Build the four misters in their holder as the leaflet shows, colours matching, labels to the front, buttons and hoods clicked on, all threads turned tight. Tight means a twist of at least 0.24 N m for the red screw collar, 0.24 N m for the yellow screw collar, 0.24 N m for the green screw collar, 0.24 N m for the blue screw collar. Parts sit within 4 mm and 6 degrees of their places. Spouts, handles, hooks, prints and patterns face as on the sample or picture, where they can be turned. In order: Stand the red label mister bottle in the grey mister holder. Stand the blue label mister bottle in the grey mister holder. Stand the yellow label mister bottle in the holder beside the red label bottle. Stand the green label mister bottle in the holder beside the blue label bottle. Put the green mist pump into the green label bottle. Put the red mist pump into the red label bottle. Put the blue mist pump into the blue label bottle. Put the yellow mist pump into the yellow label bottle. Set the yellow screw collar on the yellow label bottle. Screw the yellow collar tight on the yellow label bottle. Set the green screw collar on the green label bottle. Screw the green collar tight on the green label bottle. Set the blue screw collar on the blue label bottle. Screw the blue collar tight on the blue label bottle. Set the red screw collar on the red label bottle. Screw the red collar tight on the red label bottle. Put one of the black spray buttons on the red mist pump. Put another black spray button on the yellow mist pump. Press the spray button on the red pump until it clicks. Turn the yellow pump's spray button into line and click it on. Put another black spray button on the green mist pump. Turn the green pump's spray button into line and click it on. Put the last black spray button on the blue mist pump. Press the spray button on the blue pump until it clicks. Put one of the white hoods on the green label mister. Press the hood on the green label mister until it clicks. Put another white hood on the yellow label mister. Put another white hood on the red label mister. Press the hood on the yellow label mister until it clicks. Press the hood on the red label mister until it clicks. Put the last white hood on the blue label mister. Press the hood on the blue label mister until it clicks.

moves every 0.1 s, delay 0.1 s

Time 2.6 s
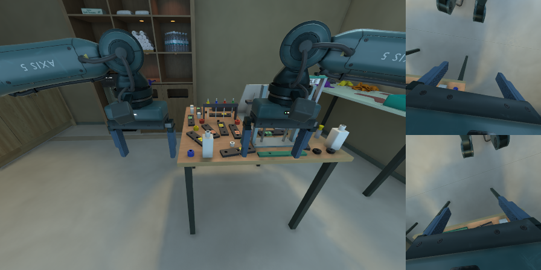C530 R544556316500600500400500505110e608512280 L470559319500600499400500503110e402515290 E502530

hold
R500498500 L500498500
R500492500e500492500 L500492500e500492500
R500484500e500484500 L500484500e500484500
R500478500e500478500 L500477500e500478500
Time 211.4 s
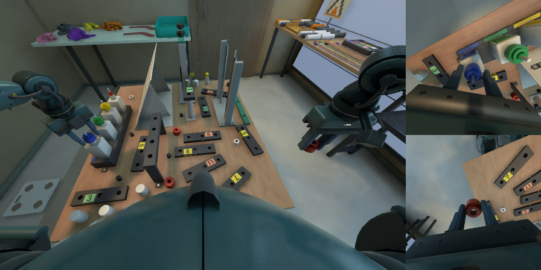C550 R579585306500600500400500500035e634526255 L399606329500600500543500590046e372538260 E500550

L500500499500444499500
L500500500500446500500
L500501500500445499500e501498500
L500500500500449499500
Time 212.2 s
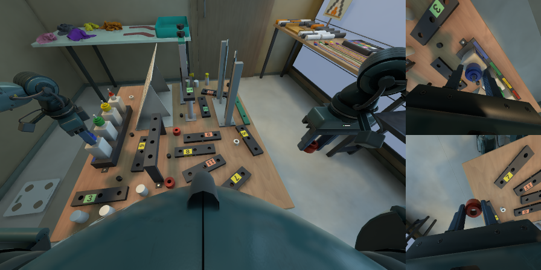C550 R579586306500600500400500500035e634527255 L399607329500600501431499573046e372539260 E500550

L500500500500500500460
L499500499500504500460
L499500499500523500460
L500500500500543501463
L500500500500553501500
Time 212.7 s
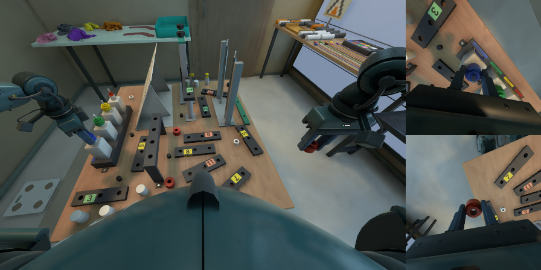C550 R579586306500600500400500500035e634527255 L399607329500600501441499581035e372539260 E500550

L500500500500555501500
Re500501500 L500501500500555501500e500497501
L500501500500556501500
L500501500500555501500
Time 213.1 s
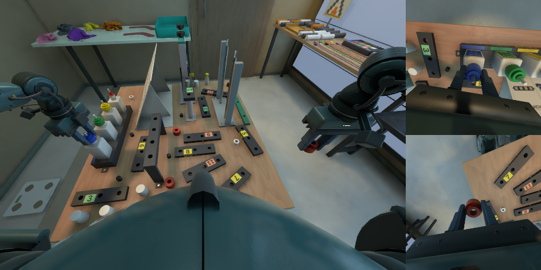C550 R579586306500600500400500500035e634527255 L399607329500600501515499599034e372539260 E500550

L500501500500556501500
L500501500501556501500
L500501500501555501500
L500501501501555501500
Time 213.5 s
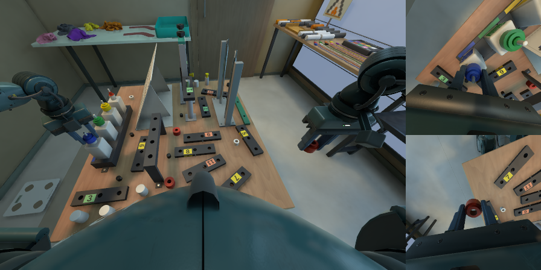C550 R579586306500600500400500500035e634527255 L399607329500600500581500558034e372539260 E500550

Re500501500 L500501501500555500500e500498501
L500501501500556500500
L500501501501556500500
L500501500502556500500
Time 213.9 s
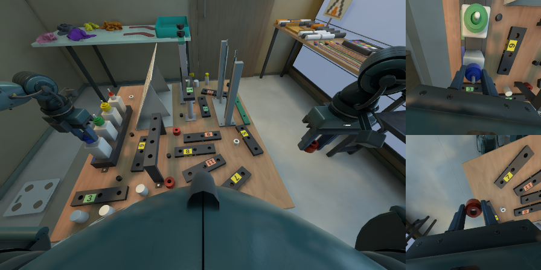C550 R579585306500600500400500500035e634527255 L399607329501600499599499483034e373539261 E500550

L500501501502556500500
L501501501501555500500
L501501501501554500500e501498499
L501501501501555499500
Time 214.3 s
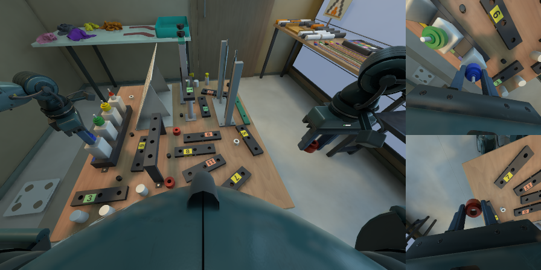C550 R579585306500600500400500500035e634527255 L399607329500600499556499417034e372539261 E500550

L501501501501556499500
L500501500500555500500
L500501500500556500500
Re500500499 L500501500500556500500e500498500
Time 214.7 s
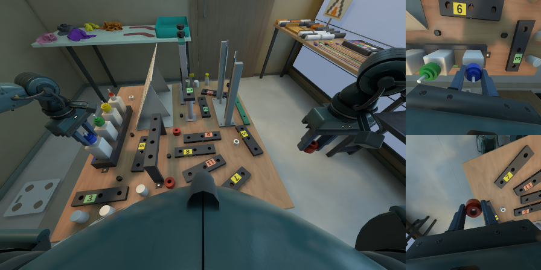C550 R579586306500600500400500500035e634527255 L399607329499600499481499402034e373540261 E500550

L501501500500556500500
L501500500499555500500
L501500500499555500500
L500501500500555499500
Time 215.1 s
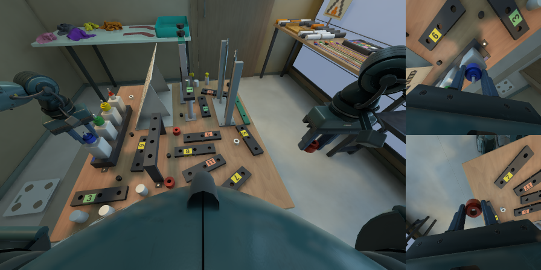C550 R579585305500600500400500500035e634526255 L399607329499600499416499446034e373539261 E500550

L500501500500551499512
L500501500500533499500
L500501500500513500500
hold
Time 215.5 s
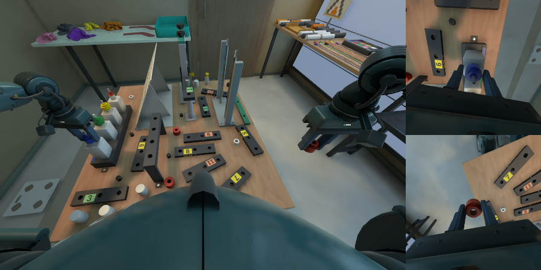C550 R579585306500600500400500500035e634526255 L399607329500600500401500510046e373539260 E500550

L500500500500496500500
L500500500500478500500e501497501
L500500500500458500500
L500500500500448500500
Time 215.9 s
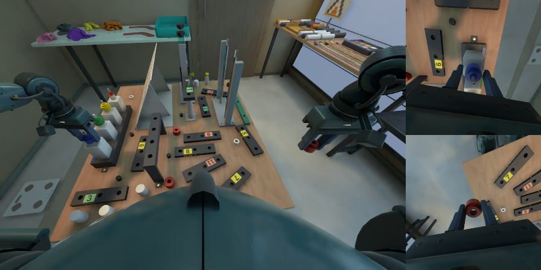C550 R579586306500600500400500500035e634526255 L399608329499600500400499499046e373539260 E500550

L500500500500445499500
L500499500500445499500
L500500500500444500500
Re500500499 L500500500500444500500e500497500
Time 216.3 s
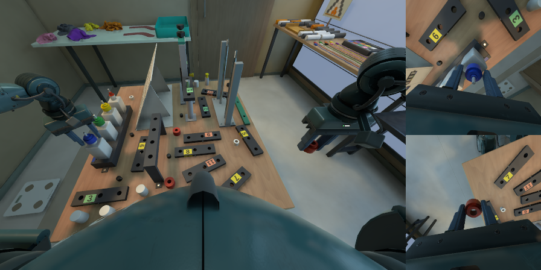C550 R579586306500600500400500500035e634526255 L399608329500600499429499430046e373540260 E500550

Re500503500 L500500500500445500500
L500499500501445500500
L500500500500445500500
L500500500500445500500
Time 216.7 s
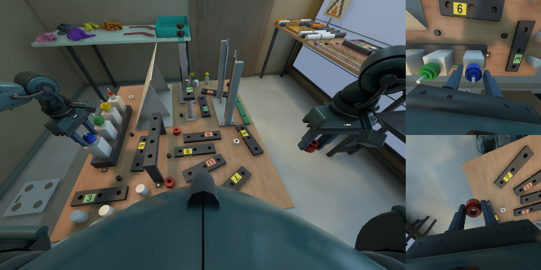C550 R579585306500600500400500500035e634526255 L399607329499600499501499400046e373538261 E500550

L500500500500445500500
L500500500501446500500
L500500500501445500500
L500501500500444499500e501498499
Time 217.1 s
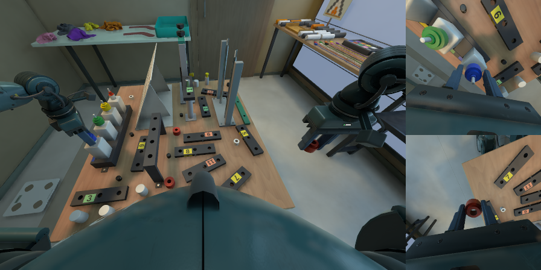C550 R579585306500600500400500500035e634526255 L399607329499600499572500431046e373539261 E500550

L500500500500444498500
L500500500501445499500
L500500500500445499500
L500500500500445499500
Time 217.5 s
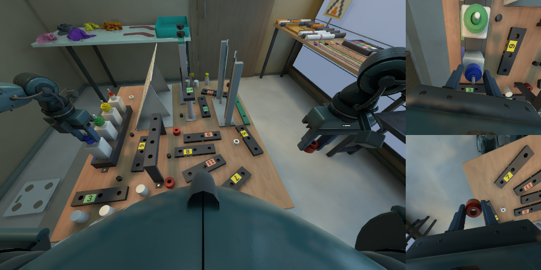C550 R579586306500600500400500500035e634526255 L399608329501600500600499503046e372539260 E500550

Re500501500 L500500501500445500500e500498501
L500500500499444500500
L501499500500445499500
L500500500500445499500
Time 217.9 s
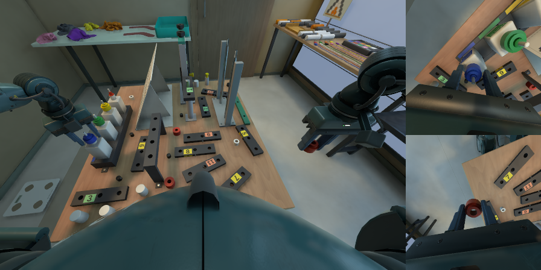C550 R579586306500600500400500500035e634527255 L399607329500600500567500574046e372539260 E500550

L499501500501445500500
L500500500500445500500
Re500501500 L500500500500445499500e500497500
L500500500500445499500
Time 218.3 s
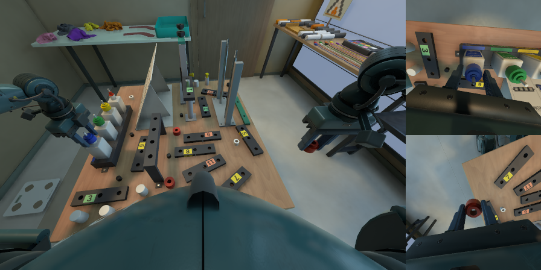C550 R579586306500600500400500500035e634527255 L399607329500600501494499600046e372540260 E500550

L500500501500449499500
L500500500500467499500
hold
L500500500500498500500
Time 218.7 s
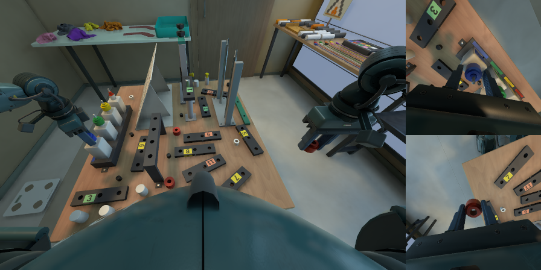C550 R579585306500600500400500500035e634527255 L399607329500600501433499574046e372539260 E500550

hold
L500500500500500500460
L500500500500500500460
L500500500500500500460
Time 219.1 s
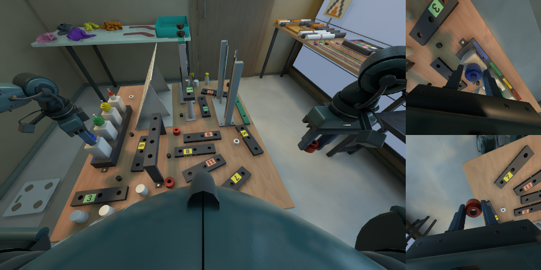C550 R579585306500600500400500500035e634527255 L399607329500600501432499573041e372539260 E500550

hold
L500500500500504500500
L500500500500522500500
L500500500500542501500
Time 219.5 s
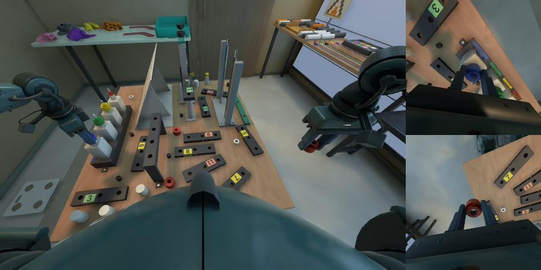C550 R579585306500600500400500500035e634527255 L399607329500600501433499574034e372539260 E500550

L500500500500552501500
L500500500500554500500
L500500500500554500500e501498500
L500500500500555501500
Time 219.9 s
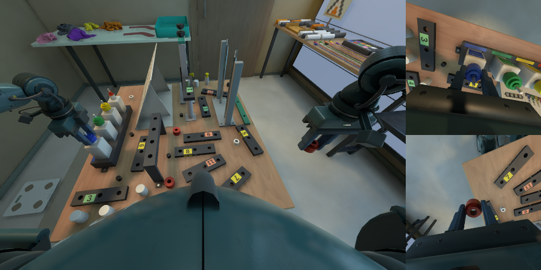C550 R579585306500600500400500500035e634527255 L399607329501600501494499600034e372540260 E500550

L500500500500555501500
L500500500500555500500
L500500500500555500500
Re500500499 L500500500501554500500e500497501
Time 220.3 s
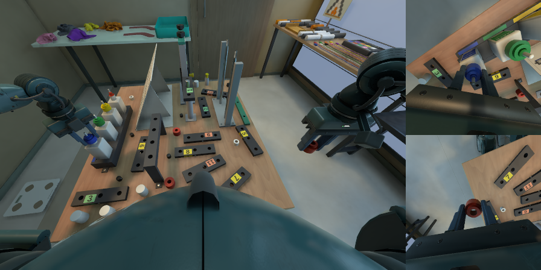C550 R579586306500600500400500500035e634527255 L399608329502600499567500574034e372540260 E500550

L500500500501554500500
L500500500501555500500
L500500500501555501500
L500500500501555501500
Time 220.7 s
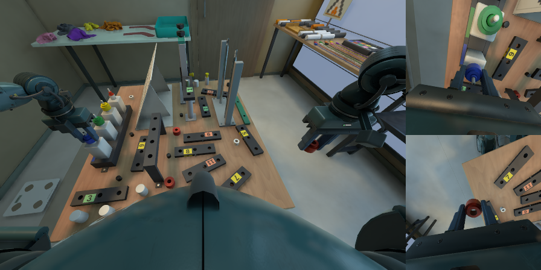C550 R579585305500600500400500500035e634526255 L399607329501600498600499505034e373539261 E500550

L500500500501555500500
L500501501500555500500
L500501501500555500500e501498501
Re500501500 L500500500500555500500
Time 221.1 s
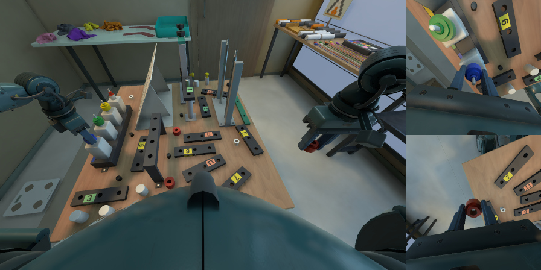C550 R579585306500600500400500500035e634526255 L399608329500600498574499433034e373539261 E500550

L500500500501555500500e501498499
L500500500500550500500
L501500501500533499500
hold
